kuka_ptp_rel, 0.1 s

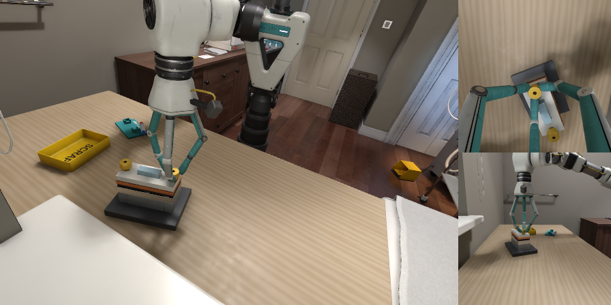R joints 118 11 -118 73 117 -75 92, 711 -31 894, 0 0 -100, 77 -63 0, 18, tips 0 -15 198, 13 8 199, -14 8 199. Torso joints 255. Base. Camera 1042 172 1214, -80 -22 -55, -35 93 14

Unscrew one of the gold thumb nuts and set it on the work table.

PTP_REL {A1 -0.67, A2 0.40, A3 1.42, A4 0.10, A5 -1.24, A6 -0.93, A7 -11.52}
GRIP(3.7)
